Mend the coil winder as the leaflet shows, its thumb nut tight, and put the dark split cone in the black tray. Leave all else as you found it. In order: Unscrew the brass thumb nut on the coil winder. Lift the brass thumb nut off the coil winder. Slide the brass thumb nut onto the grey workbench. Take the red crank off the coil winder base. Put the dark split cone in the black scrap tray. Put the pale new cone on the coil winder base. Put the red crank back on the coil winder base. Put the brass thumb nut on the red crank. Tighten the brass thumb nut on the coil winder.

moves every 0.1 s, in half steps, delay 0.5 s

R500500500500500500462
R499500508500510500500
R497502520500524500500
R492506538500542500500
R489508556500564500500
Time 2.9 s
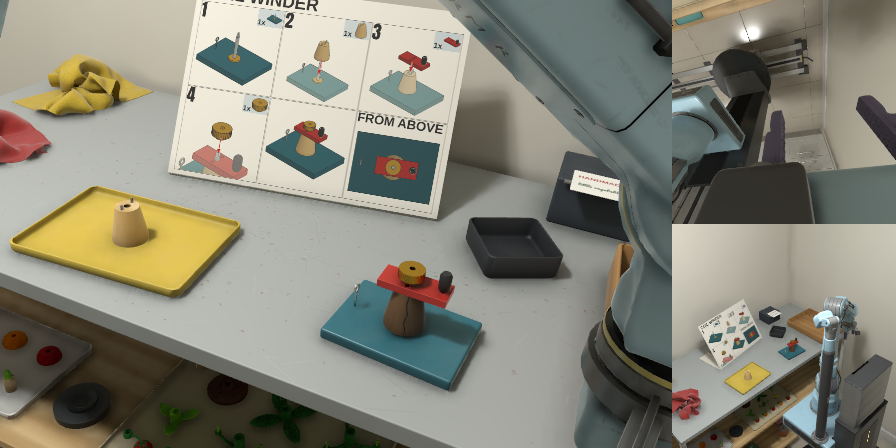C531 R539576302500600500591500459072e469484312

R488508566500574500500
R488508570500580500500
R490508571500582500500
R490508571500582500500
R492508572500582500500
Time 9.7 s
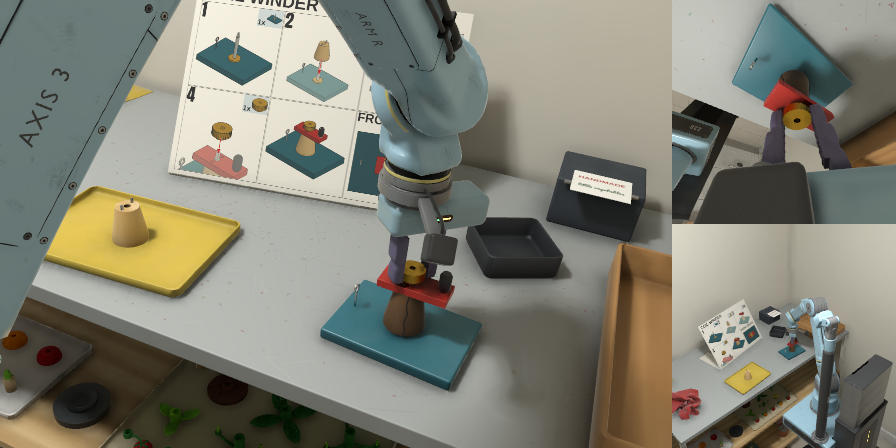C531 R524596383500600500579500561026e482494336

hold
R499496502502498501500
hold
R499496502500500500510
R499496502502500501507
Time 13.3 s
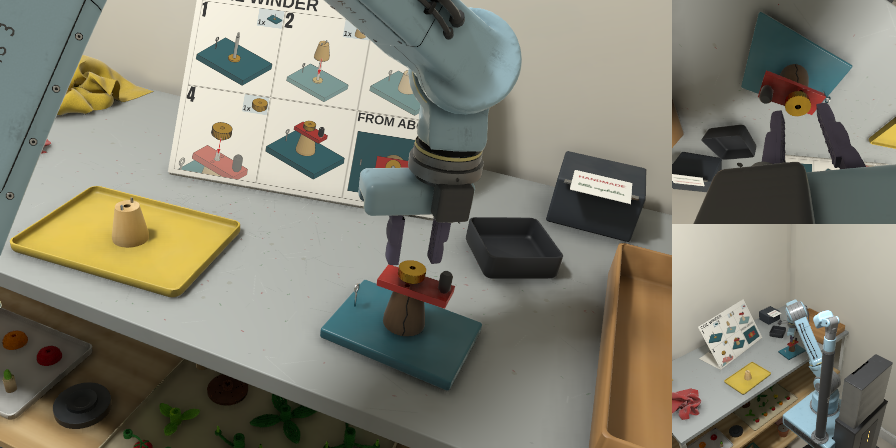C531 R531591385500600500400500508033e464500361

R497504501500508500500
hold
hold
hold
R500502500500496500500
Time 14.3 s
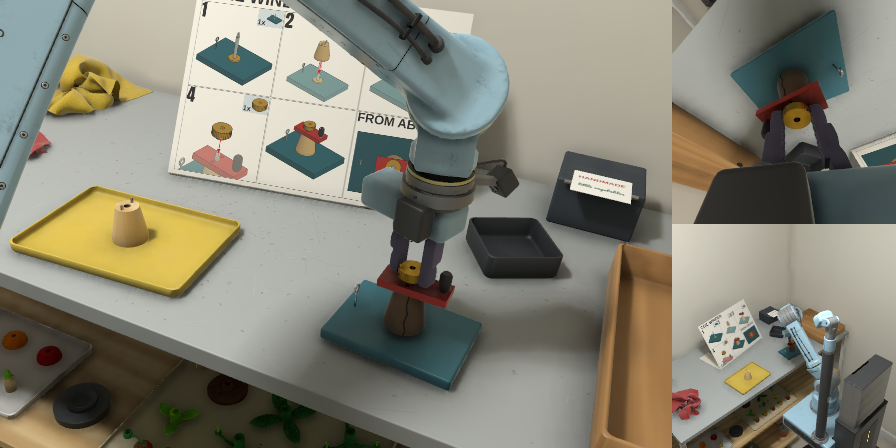C531 R529595383500600500428500570026e459504369

R499500515500384500500
R495500513500384500500
R493500512500382500500
R489500511500384500500
R488500508500384500500
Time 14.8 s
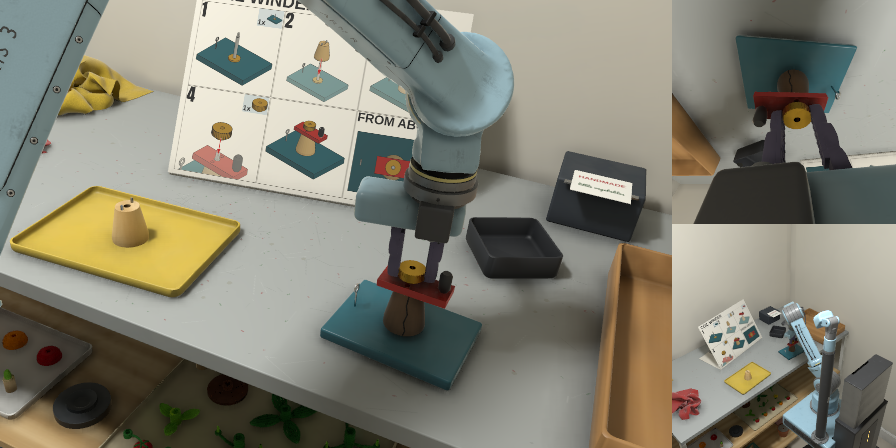C531 R530595385500600500400500500026e465501362

R487500506500384500500
R486500503500382500500
R485500501500384500500
R485500499500386500500
R487500495500384500500
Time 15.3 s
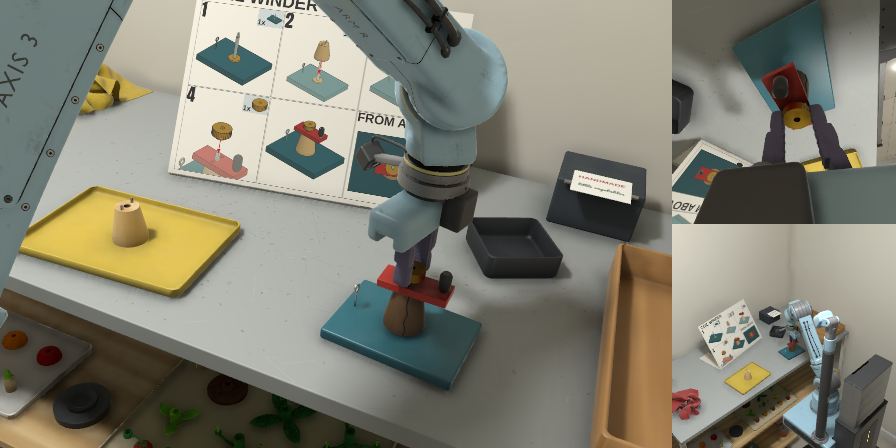C531 R528595388500600500454500411026e471498354

R490500494500386500500
R491500490500386500500
R494498489500382500500
R495498490500386500500
R498498489502388501500
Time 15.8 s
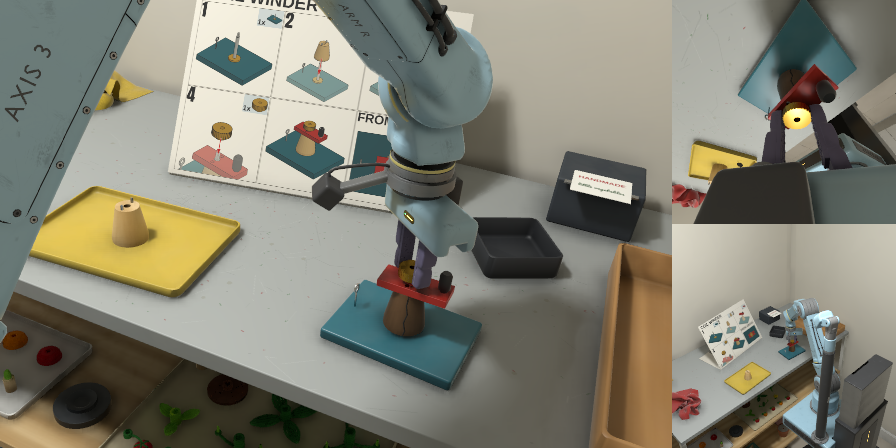C531 R525595388500600500559500419026e475495346

R502498490502390501500
R504498491502390501500
R505498491503390499500
R508498495503392499500
R508498497500406500500
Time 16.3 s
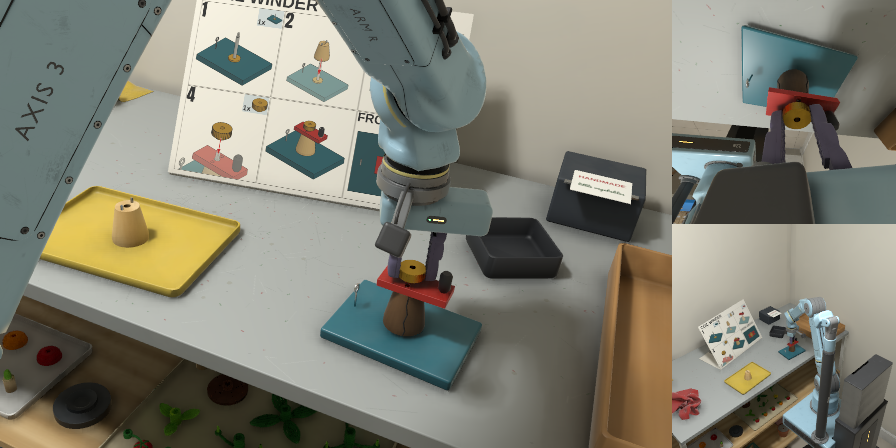C531 R523595385500600500599500514026e480494338

R507498498502430501500
R502498501502460501500
hold
R499498502
hold
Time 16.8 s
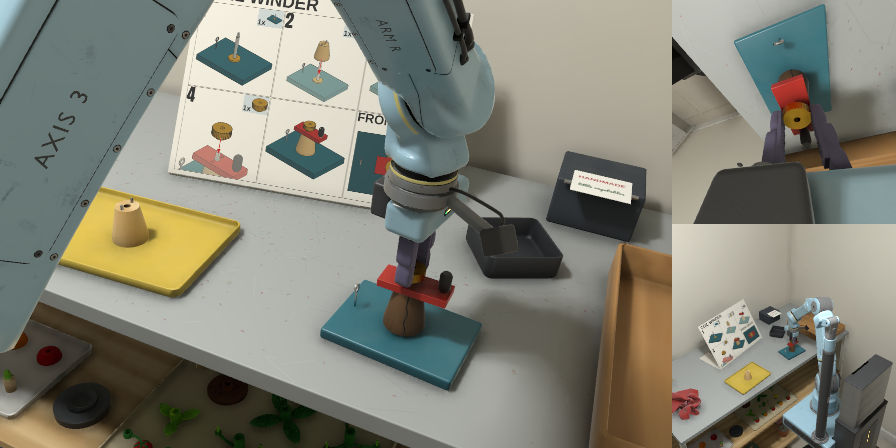C531 R525595382500600499542501591026e486495331

R499498502502500501510
R499498502502500501507
hold
hold
hold
R497494501501516498500
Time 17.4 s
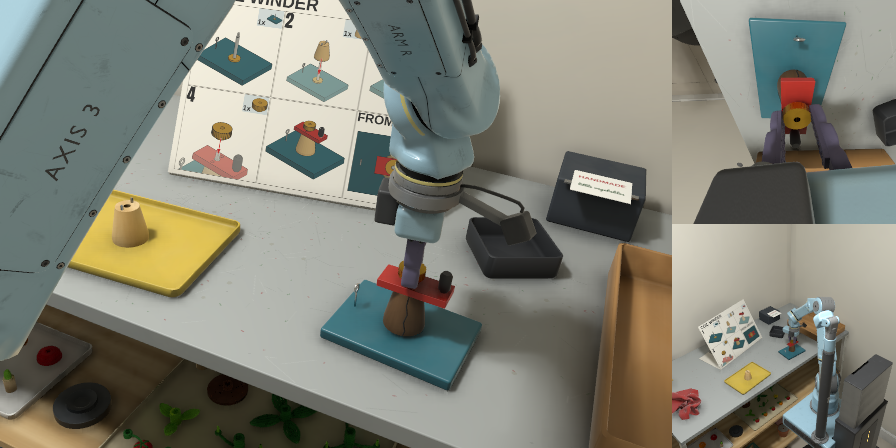C531 R526595382500600500525500597026e488496330

R494488500500536500500
R489482500500566500500
R490482503500592500500
R488484508500606500500
R491490512499608502500
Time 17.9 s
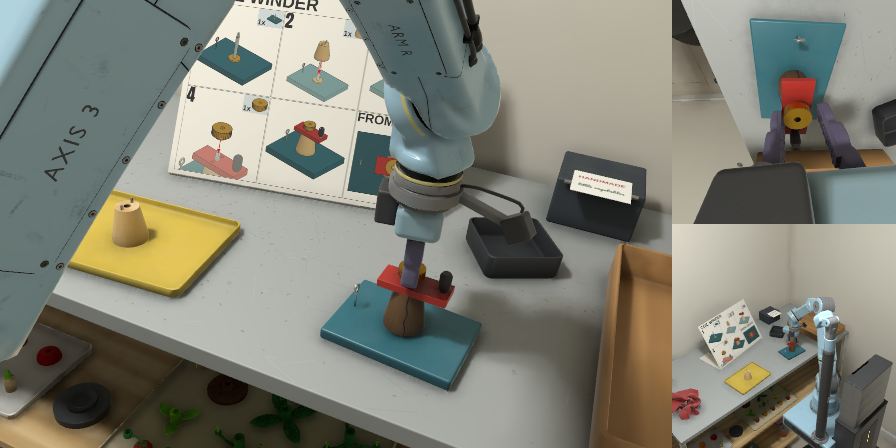C531 R526595382500600500529500596033e487495330

R494496515499606502500
R496498516498606499500
R499498515498604499500
R503500514500608500500
R508502514500612500500
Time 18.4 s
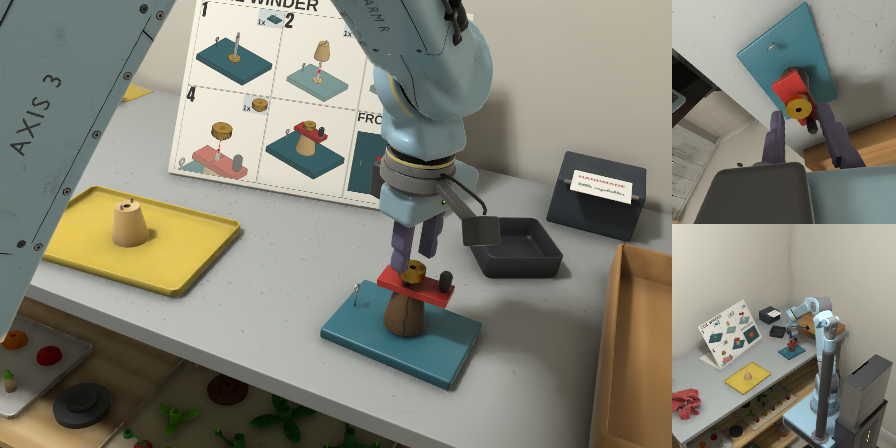C531 R523591383500600500586500552033e479492334

R510502514500612500500
R511500511500610500500
R514500508499610502500
R515500506499614502500
R516502502500616500500e493508523
